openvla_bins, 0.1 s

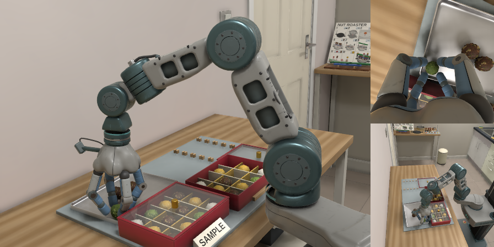R -161 196 979, -4 96 27, 87 -10 47, 38, tips 0 -28 157, 28 0 157, 0 28 158, -28 0 158. Base. Camera 520, -5 -95 -30

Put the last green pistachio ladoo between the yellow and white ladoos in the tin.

128 128 128 128 128 128 60 128 128 128 128 128 128 128 128 128 128 128 128 128 128 128
